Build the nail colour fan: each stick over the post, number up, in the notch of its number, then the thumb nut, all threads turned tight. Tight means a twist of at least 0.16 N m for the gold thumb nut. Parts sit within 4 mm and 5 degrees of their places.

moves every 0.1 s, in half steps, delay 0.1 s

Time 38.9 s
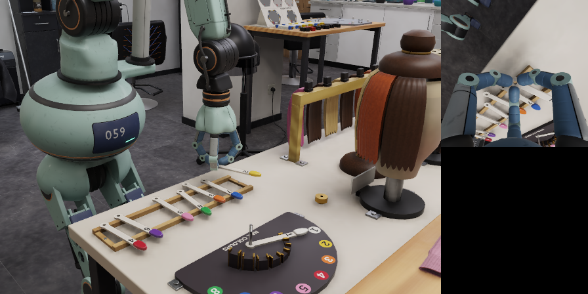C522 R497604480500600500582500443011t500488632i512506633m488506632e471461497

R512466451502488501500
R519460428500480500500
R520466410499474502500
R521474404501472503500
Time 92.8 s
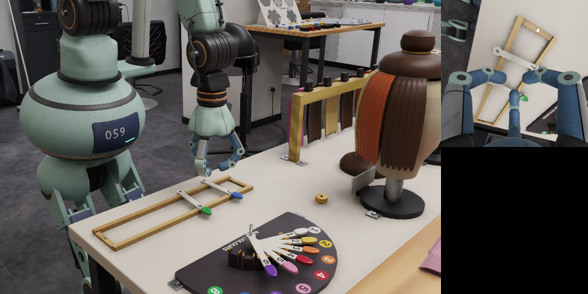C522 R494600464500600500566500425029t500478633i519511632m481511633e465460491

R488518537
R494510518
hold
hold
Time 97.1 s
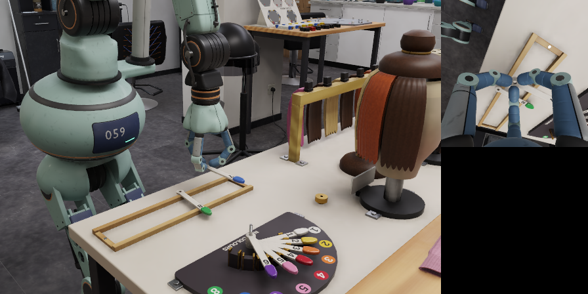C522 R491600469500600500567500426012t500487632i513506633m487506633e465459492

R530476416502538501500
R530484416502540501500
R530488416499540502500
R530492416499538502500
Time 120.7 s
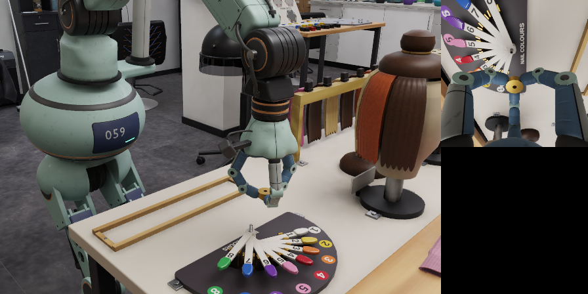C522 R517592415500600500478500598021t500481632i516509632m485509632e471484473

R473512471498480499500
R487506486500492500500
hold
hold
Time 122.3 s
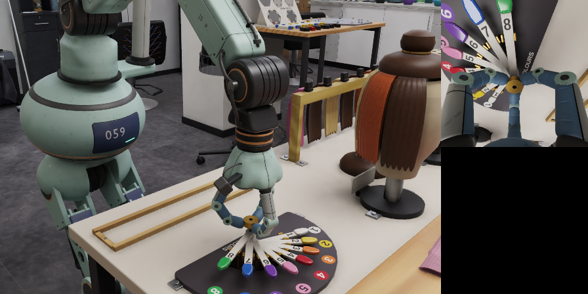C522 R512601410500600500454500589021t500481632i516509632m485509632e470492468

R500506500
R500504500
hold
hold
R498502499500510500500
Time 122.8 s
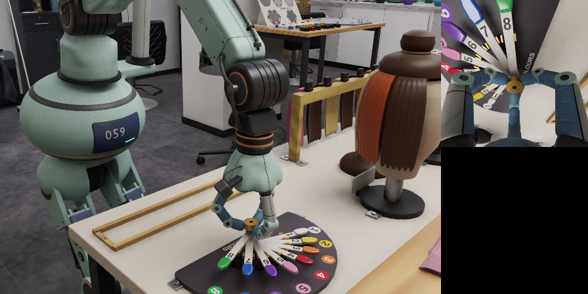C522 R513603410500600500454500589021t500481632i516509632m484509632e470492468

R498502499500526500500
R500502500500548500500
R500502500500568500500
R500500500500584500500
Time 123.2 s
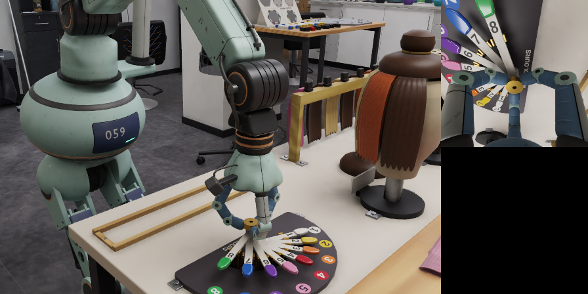C522 R513603410500600500479500598021t500481632i516509632m485509632e470492468

R499500497502598501500m505497498
R499502497502606501500
R498502499500608500500
R498500499499608502500
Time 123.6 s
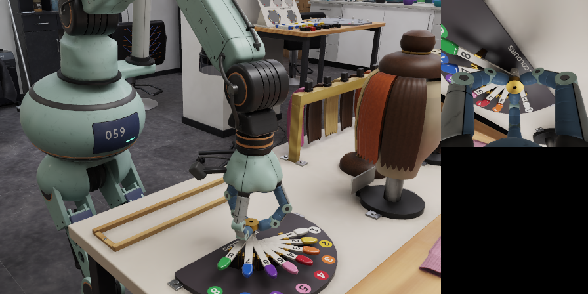C522 R513603410500600500550500586021t500481632i516509632m485509632e470493468

R498500499501606503500
R500502500500608500500
R498502499500608500500
R498500499500606500500
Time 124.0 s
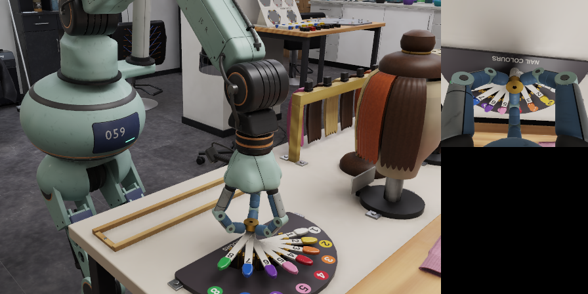C522 R513603410500600500597500524021t500481632i516509632m485509632e470492468

R498502499502606501500
R498502499502606501500
R498500499500608500500
R500500500500608500500
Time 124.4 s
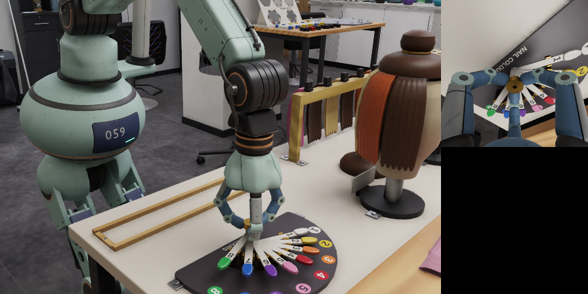C522 R512603410500600500585500447021t500481632i517508632m485509632e470493468

R500502500500608500500
R500502500500606500500
R500500500502606501500
R500500500502606501500
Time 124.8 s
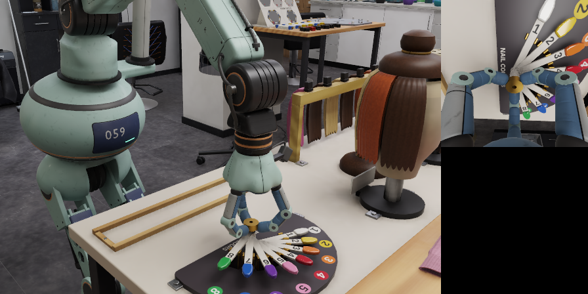C522 R512603410500600500530500405021t500481632i517508632m485508632e470492468

R500500500499610502500
R500500500499608502500
R500500500500606500500
R500502500500606500500
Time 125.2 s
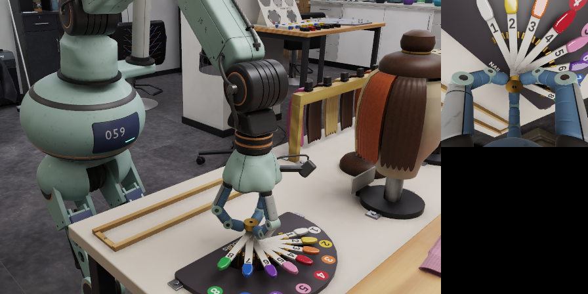C522 R512603410500600500444500417021t500481632i516508632m485508632e470492468

R500500500500608500500
R500500500500608500500
R500500500500606500500
R501500498501606503500
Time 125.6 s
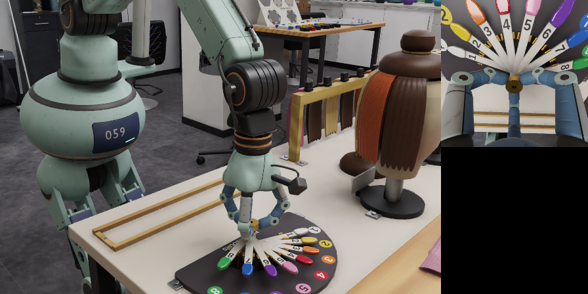C522 R512603410501600500402501482021t500481632i516508632m485508632e470492468

R501500498501606503500
R500500500500594500500
R500500500500578500500i495499498m505497497
R501500498500558500500
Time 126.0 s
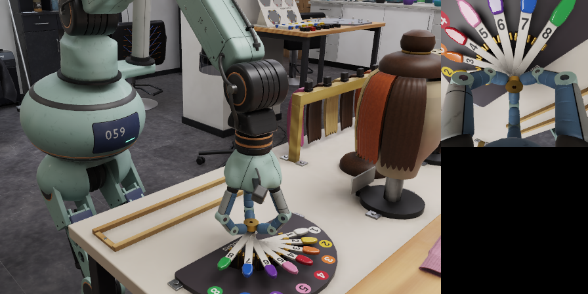C522 R512603410500600500415500552021t500481632i516508632m484508632e470492468

R501500498500536500500
R500500500500518500500
hold
hold
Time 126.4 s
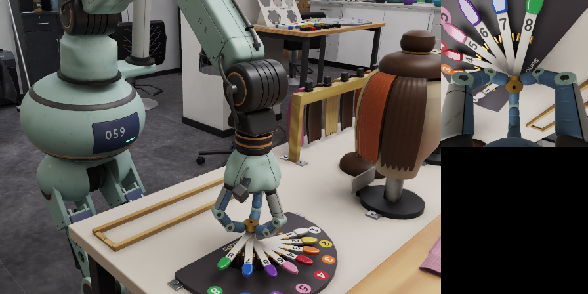C522 R513603410500600500430500571021t500481632i516509632m484508632e470492468

R498502499500498500500t500502499i496498498m504498497
R498502499500494500500t500501499i499499499m501499499
R499500497500486500500t500499500i501501500m499501500
R501500498500474500500t500497500i503502500m498502500
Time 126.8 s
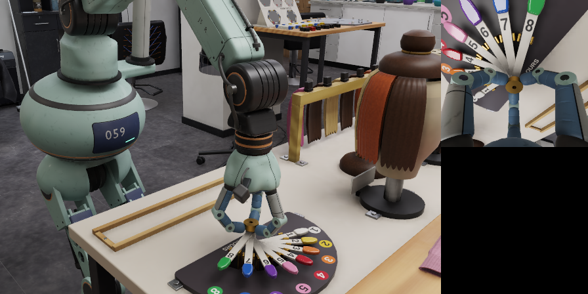C522 R512603410500600500427500569022t500481632i516509632m483508632e470492468

R501500498500454500500t500495500i505503500m496503500
R500502500500434500500t500494500i506503500m494505500
R500502500500414500500
R500500500500400500500m497502500
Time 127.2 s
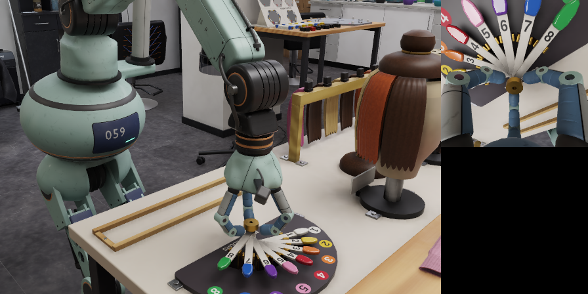C522 R512603410500600500406500535033t500475632i521512632m479512633e470493468

R500500500501394498500
R500500500501394498500t500500501m501500500
R500500500500394500500
R500500500500394500500
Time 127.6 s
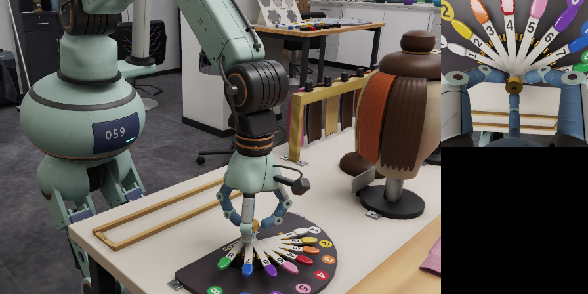C522 R512603410500600500409500458037t500474633i523513632m477513633e470493468

R500500500501392498500
R500500500501392498500
R500500500499394497500
R500500500498392499500
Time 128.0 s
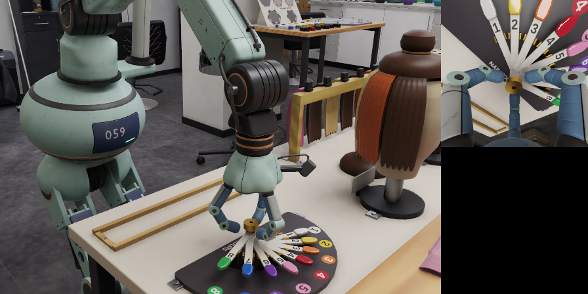C522 R513603410500600501466501406036t500474633i523513632m478513633e470493468

R500500500500392500500
R500500500500392500500
R500500500501392498500
R500500500500394500500
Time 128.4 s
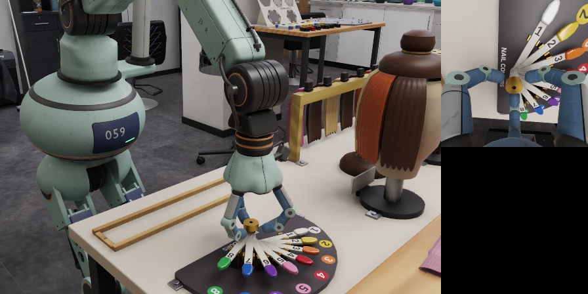C522 R513603410500600500536500407036t500474633i523513632m478513633e470493468

R500500500500394500500
R500500500500394500500
R500500500501394498500
R500500500501394498500
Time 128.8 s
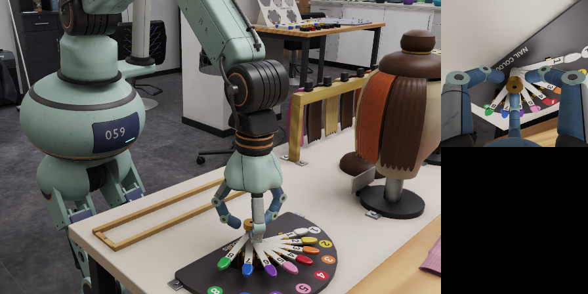C522 R512603410500600500592500460036t500474633i523513632m478513633e470493468

R500500500500394500500
R500500500498394499500
R500500500498392499500
R500500500500392500500
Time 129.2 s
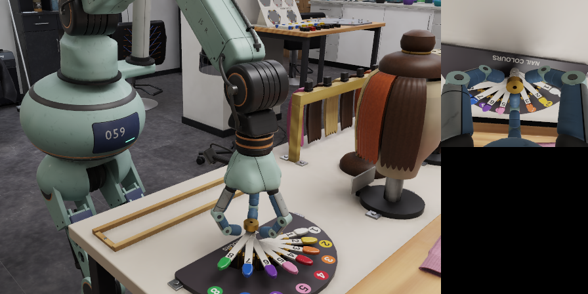C522 R513603410500600500593500537036t500474633i523513632m478513633e470493468

R500500500500392500500
R500500500501394498500
R500500500501392498500
R500500500500394500500t500505500i496498501m504497500
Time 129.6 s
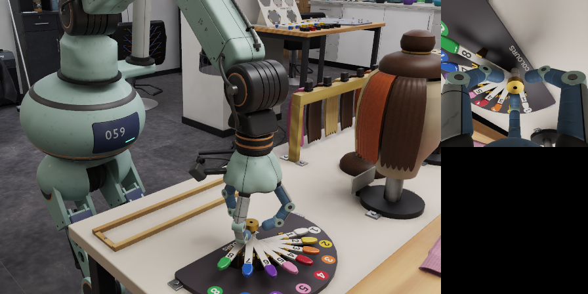C522 R513603410500600501528499596036t500474633i523513632m478513633e470493468

R500500500498408499500
R500500500498420499500t500505500i496498500m504497500
R499500502500444500500t500503500i495497500m505497500
R500500500500466500500t500503500i495497500
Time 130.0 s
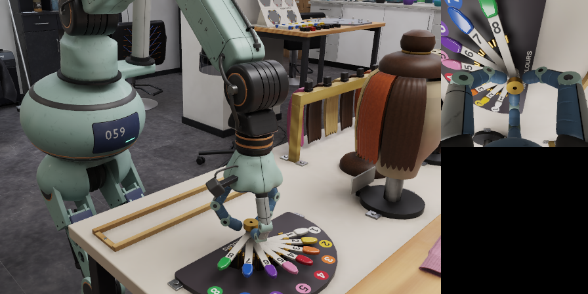C522 R512603410500600500465500594027t500479633i519511633m481510633e470493468

R500500500500494500500t500503500m505498500
R500500500500520500500t500504500i500500499m500500499
R500500500500546500500t500500499i498499498m502499498
R500500500500568500500t500502497i494497496m505497496
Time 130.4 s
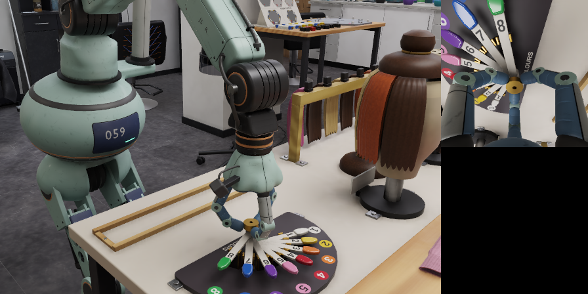C522 R512603410500600500466500594023t500482634i517510633m483510633e470493468

R500500500500588500500t500502497i492496496m507495496
R500500500500600500500
R501500498500606500500i493498497
R501498498502606501500m505496497
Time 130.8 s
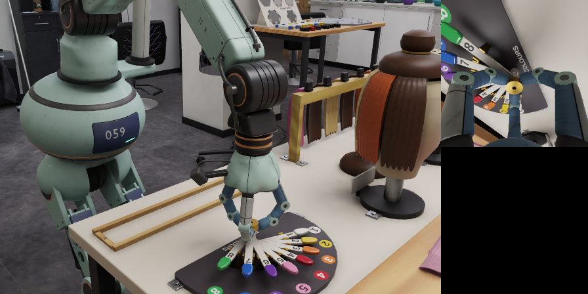C522 R512603410500600500523500597021t500481632i516508632m484509632e470492468

R499498497502606501500
R499500497499608502500
R498500499499608502500
R498500499500608500500
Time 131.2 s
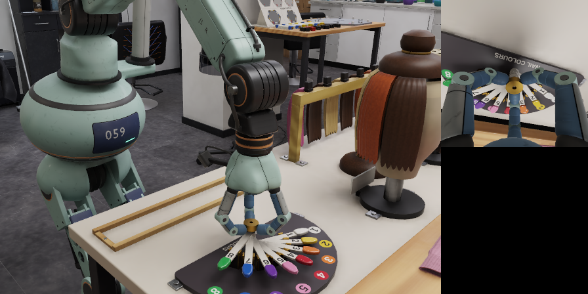C522 R513603410500600500590500543021t500481632i516509633m485509632e470493468

R499500497502608501500
R498498499502606501500
R498498499500608500500
R498500499499608502500
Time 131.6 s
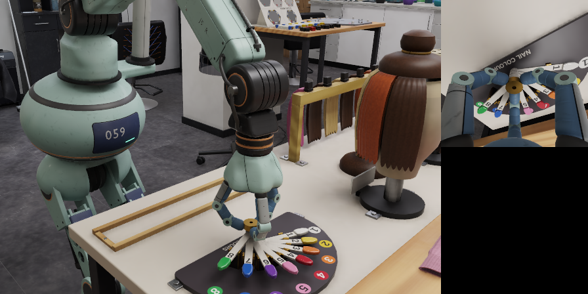C522 R513603410500600500594500465021t500481632i516509633m485509632e470493468

R498500499499610502500
R498500499500606500500
R498500499500608500500
R498500499502606501500
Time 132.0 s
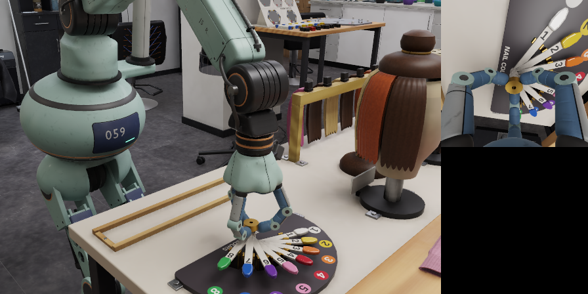C522 R513603410500600500539500408021t500481632i516509633m485509632e470493468

R500500500502606501500
R500500500500606500500
R499498502500608500500
R499498502500610500500
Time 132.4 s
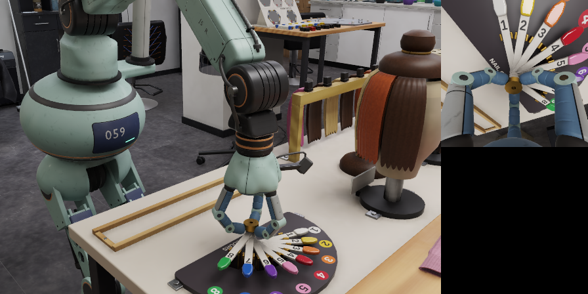C522 R513603410500600500461500408021t500481632i516508633m484509632e470493468

R500500500499606502500
R500500500499608502500
R500500500500606500500
R500500500500606500500
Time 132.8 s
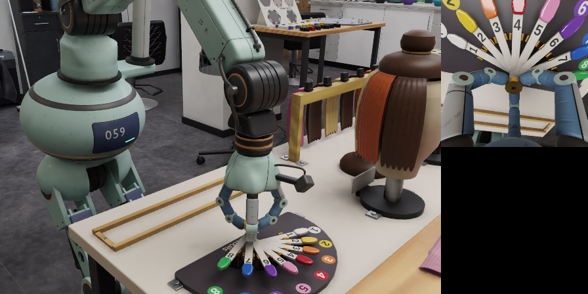C522 R512603410500600500411500455021t500481632i516509633m484509632e470493468

R502498501502608501500m504495497
R502498501502608501500
R500500500499596502500
R501500498499578502500m505496497
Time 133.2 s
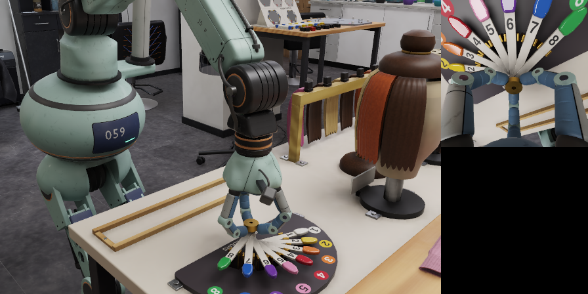C522 R512603410500600501409500541021t500481632i515509633m484508633e470493468

R503500499500554500500
R503500499500536500500
R501498498500518500500
hold
